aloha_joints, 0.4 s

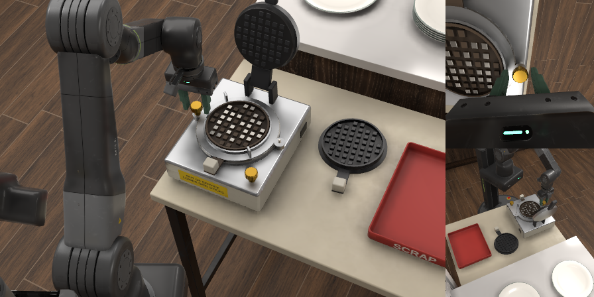R joints 8 40 86 0 54 8, 550 -132 886, 0 0 -100, 27 96 0, 42. Torso joints 423. Base. Camera -493 -367 2047, 61 11 -78, 6 -99 -9
[0.134, 0.705, 1.499, 0.000, 0.934, 0.140, 0.38, 0.423, 0.000, 0.000, 0.000]

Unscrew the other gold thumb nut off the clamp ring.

[0.133, 0.706, 1.498, -0.002, 0.937, 1.030, 0.38, 0.423, 0.000, 0.000, 0.000]
